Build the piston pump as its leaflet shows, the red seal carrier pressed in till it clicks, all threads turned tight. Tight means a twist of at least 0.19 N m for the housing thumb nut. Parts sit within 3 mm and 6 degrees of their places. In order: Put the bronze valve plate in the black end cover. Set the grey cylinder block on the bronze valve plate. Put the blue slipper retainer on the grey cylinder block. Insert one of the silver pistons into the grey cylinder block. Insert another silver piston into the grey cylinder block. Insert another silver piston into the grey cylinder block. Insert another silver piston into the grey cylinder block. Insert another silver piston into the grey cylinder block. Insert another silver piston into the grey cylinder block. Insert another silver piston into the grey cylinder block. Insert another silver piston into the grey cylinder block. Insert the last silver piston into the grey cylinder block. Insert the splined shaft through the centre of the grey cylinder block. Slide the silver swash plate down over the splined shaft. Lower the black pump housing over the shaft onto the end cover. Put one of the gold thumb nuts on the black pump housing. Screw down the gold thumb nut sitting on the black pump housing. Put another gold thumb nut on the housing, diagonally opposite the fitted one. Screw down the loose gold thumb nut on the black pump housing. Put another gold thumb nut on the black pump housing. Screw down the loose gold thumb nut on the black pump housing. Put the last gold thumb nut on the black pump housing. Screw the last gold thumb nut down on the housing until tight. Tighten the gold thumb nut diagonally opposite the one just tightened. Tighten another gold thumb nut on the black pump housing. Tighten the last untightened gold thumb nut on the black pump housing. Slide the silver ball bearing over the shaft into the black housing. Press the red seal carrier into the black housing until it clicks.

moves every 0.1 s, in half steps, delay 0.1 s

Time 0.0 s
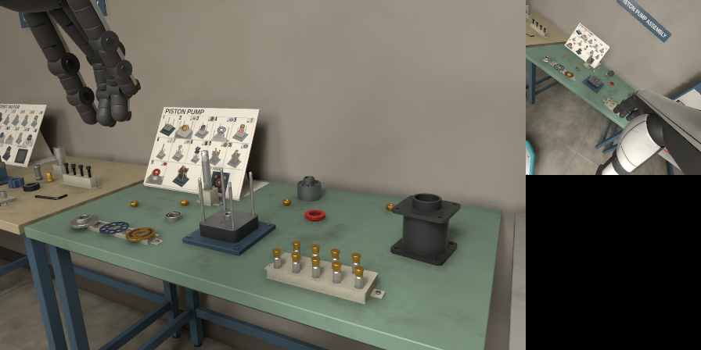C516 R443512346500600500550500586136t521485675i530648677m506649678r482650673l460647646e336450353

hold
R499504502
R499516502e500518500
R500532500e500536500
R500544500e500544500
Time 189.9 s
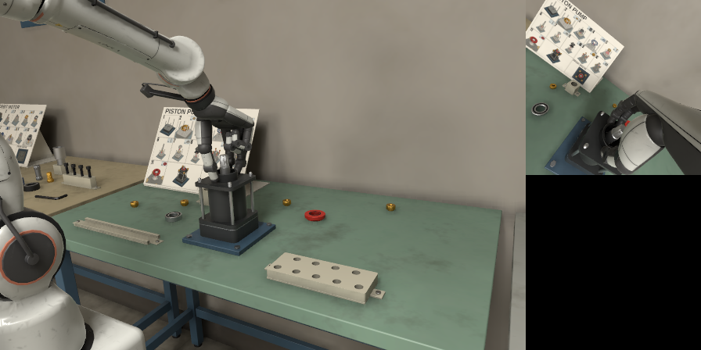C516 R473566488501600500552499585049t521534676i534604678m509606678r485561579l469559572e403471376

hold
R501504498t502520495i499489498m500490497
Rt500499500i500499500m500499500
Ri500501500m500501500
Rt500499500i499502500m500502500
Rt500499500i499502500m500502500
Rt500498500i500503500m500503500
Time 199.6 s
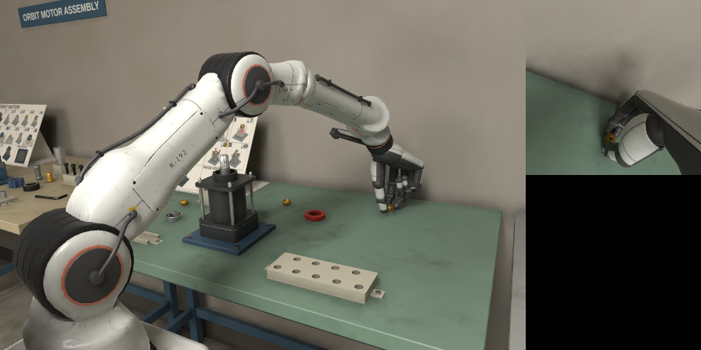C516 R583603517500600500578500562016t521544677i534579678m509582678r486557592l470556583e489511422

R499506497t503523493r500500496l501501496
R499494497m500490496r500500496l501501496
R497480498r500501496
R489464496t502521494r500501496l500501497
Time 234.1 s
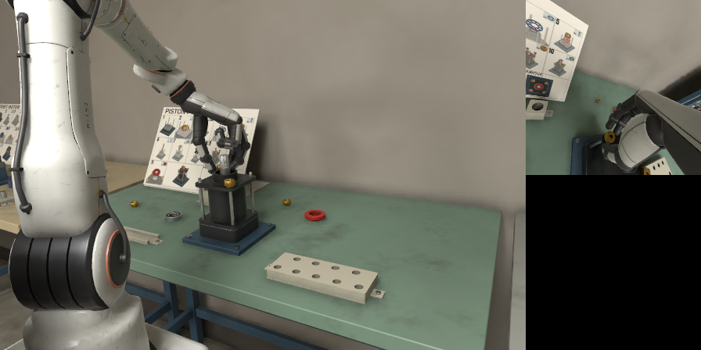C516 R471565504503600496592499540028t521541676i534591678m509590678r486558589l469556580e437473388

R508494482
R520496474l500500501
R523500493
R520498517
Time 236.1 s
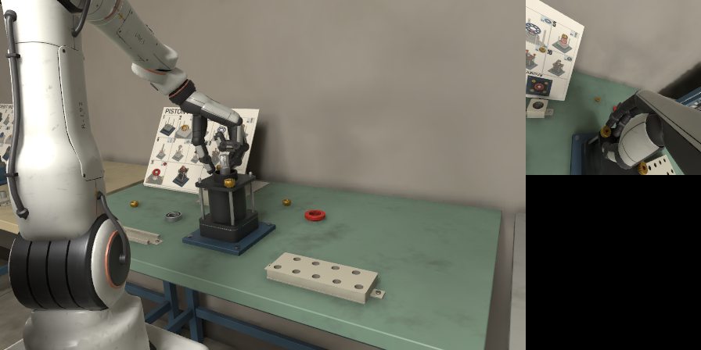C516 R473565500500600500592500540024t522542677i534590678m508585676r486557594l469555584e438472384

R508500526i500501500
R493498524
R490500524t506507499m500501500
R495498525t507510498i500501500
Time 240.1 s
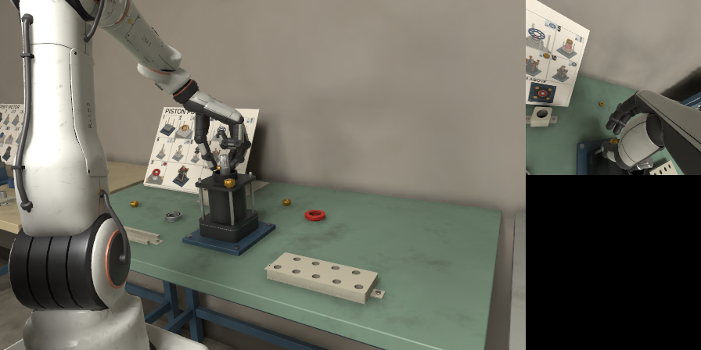C516 R469565508500600499592500540023t525546676i533590678m509591677r486557594l469555584e437474390

R482498471t497496501
R497500466t496495501m499494499
R509502461m498488497
R515502462m498485496
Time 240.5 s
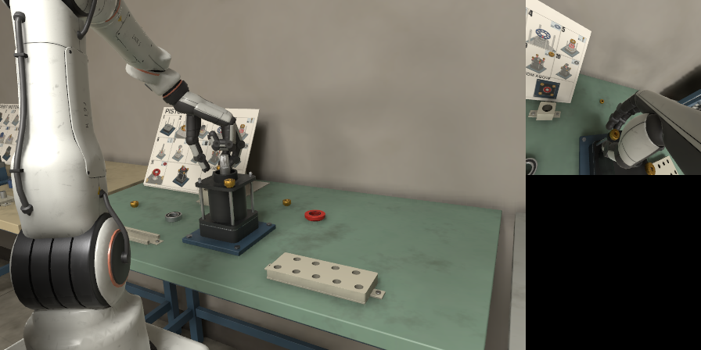C516 R467564503501600500592499540032t522543677i534593678m510601680r486557594l469555584e437472384

R527502474m499485496
R536504494i498490499
R534502513i498490499m500502501
R526500522m500505502
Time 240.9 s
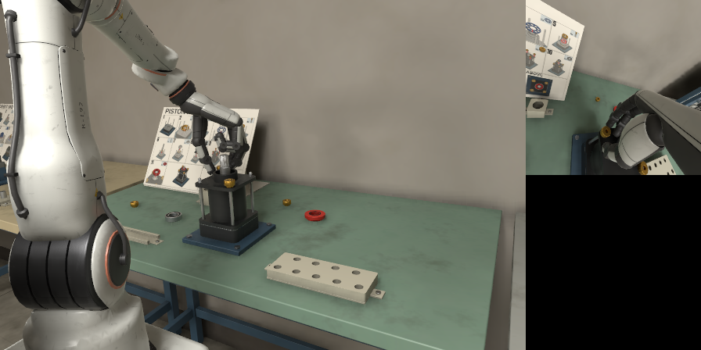C516 R473565500500600500592500540024t521542677i534591678m508585676r486557594l469555584e438472384

R516500516i500501500
Rt502504499
Rt504507499
Rt505509499m501501500
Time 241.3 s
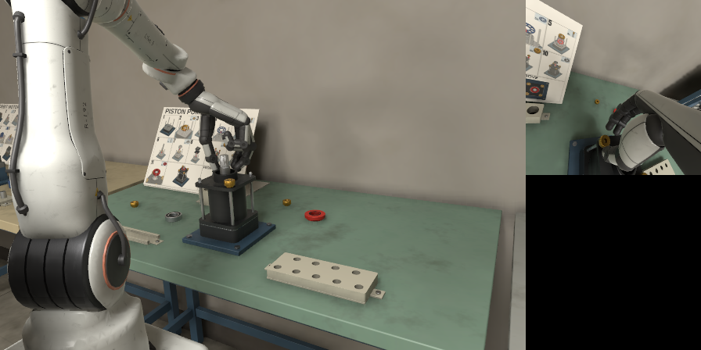C516 R475565503500600499592501540033t518536677i533590678m508590678r486557594l469555584e438473387

R502500501t506510499
R497500510t506511498
R492500518t507512498
R492500525t509513498
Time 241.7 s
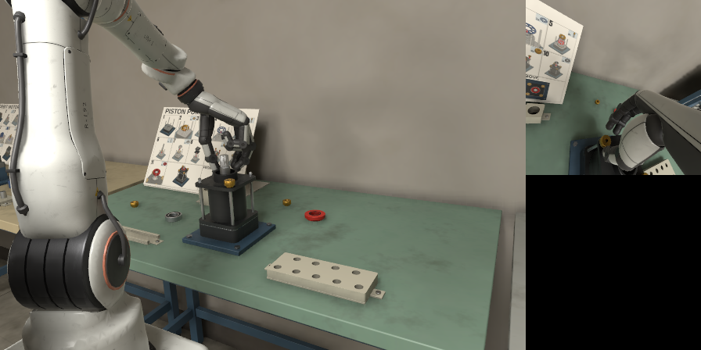C516 R474565504500600499592501540033t516536677i533590678m509591678r486557594l469555584e438473388

R494498526t510514498
R487500518t508516497
R475498506t503515496
R467498490
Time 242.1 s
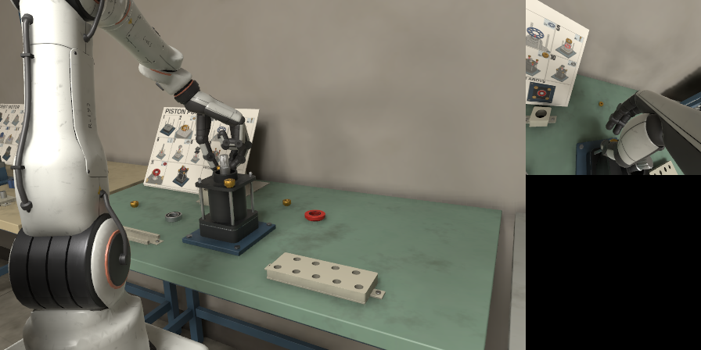C516 R470565509500600499592500540019t527550675i533590678m509591678r486557594l469555584e437474391

R468498476t496495501
R482498471t495491503
R498500464t495491502m499494498
R509502461m498488496
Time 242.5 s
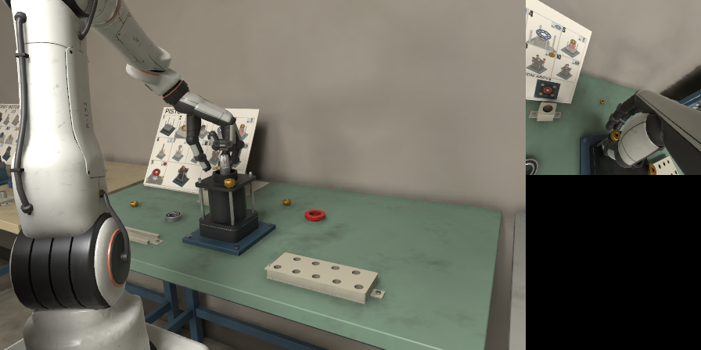C516 R467565504501600500592499540030t522544677i533591678m510601681r486557594l469555584e437473386

R515502462t499498500m498485496
R526502476m499486495
R536502494i498489498m500494498
R536502514i498489497m500502500
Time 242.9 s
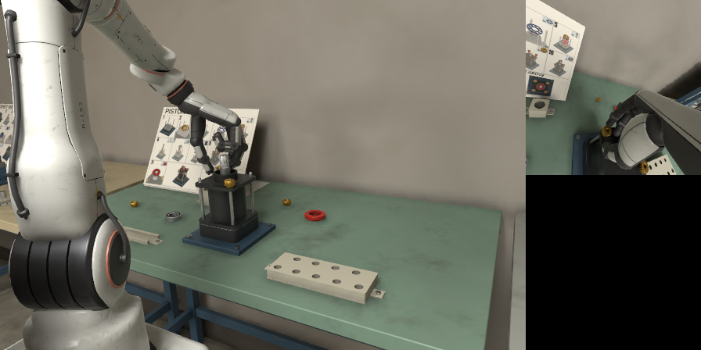C516 R472565500500600500592500540025t521542677i534592679m508586676r486557594l469555584e437472383

R525500524i499496499m500505502
R508500526i500501500
R494500522i501503501
R490500524t506507499
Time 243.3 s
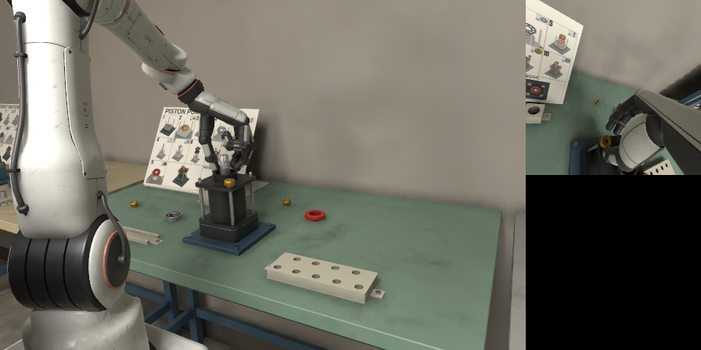C516 R474565505500600499592501540033t515535677i533589678m508590678r486557594l469555584e438473388

R494498526t508509499
R485498517t508512498
R475498504t505513498
R465498489
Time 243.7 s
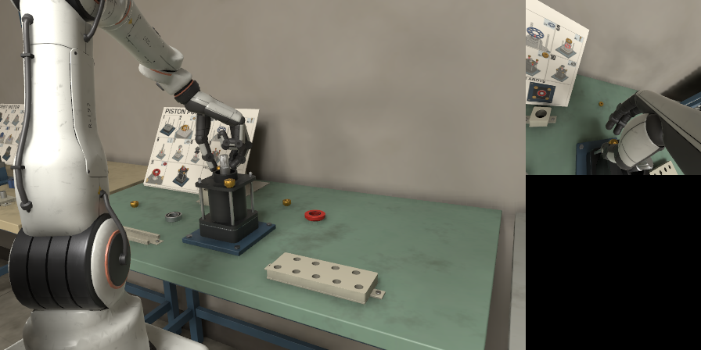C516 R470565508500600499592500540024t524545676i534590678m508591678r486557594l469555584e437474391

R468498476t498499500
R482498471t497496501
R499502467t497495501m500493498
R509502461m500488497
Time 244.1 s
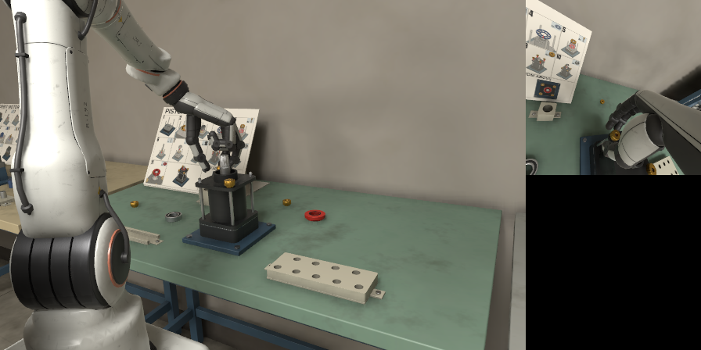C516 R467565504501600500592499540031t522544676i534590678m509601680r486557594l469555584e437473386

R515502462m500485496
R528502477i498495499m500485496
R536502494i497490498
R534502513i497490498m500502501
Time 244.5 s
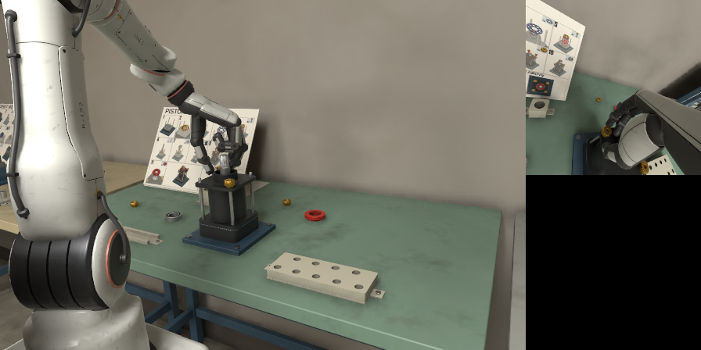C516 R472565500500600500592500540025t521542677i534592678m509585676r486557594l469555584e437472383

R525500524i499497499m500505501
R508500526i500501500m500505501
R494498522t502504499
R491500523t506508499
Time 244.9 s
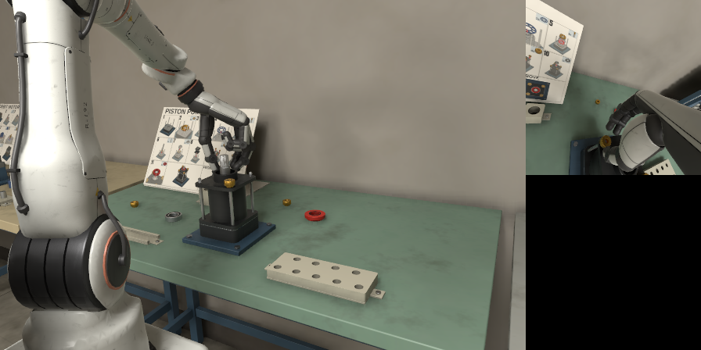C516 R474565505500600499592501540033t516535677i533590678m509590678r486557594l469555584e438473388

R495500525t508510499
R485498517t508512498m500501500
R474498505t505513498
R467498490t502508498
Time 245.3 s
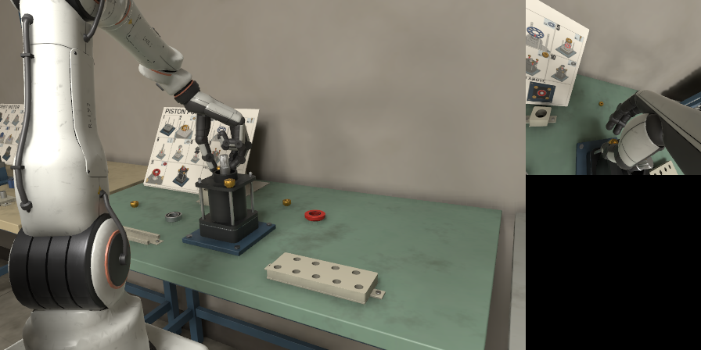C516 R470565509500600499592500540024t524545676i533590678m509591678r486557594l469555584e437474391

R468498476t498499500
R482496471t497496501
R497500466t497495501m499493498
R509502461m498487497
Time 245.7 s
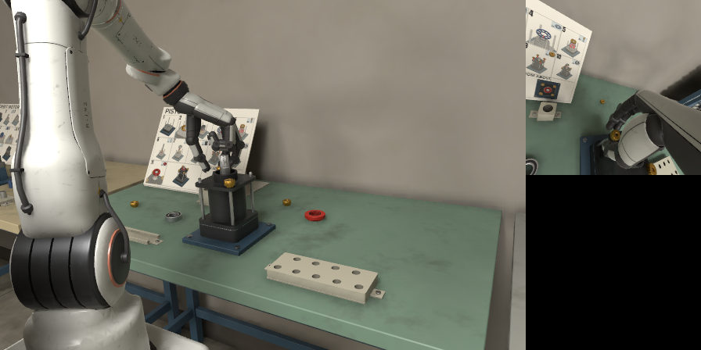C516 R467565504501600500592499540031t522544676i533590678m510602680r486557594l469555584e437473386

R517502464m498484496
R527502474m499485496
R535502493i498490498m500494498
R534502513i499490498m501503501
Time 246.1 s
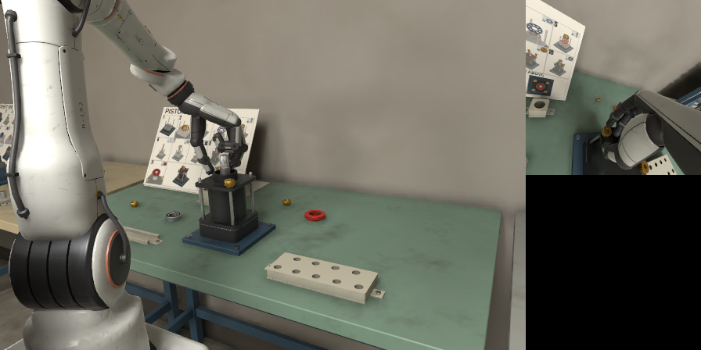C516 R472565500500600500592500540024t521543676i534592678m508585676r486557594l469556584e437472383

R525500524i500496499m501505501
R510500527i500501500m500505501
R495498525
R490500524t506507500i500502501
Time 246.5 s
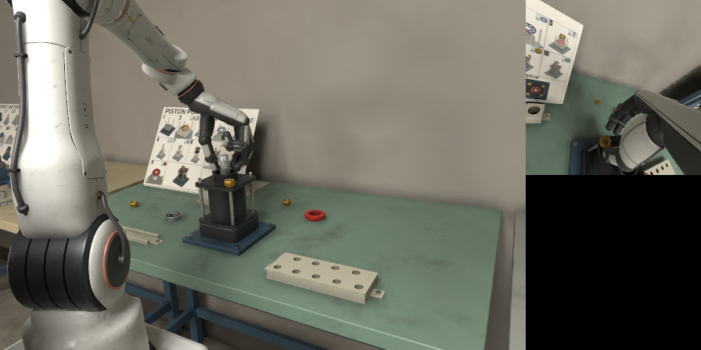C516 R474565505500600499592501540033t515535677i533590677m509590677r486557594l469555584e438473388

R493500524t509510499
R486500515t508512498
R474498505t506513498
R465498489t502508499
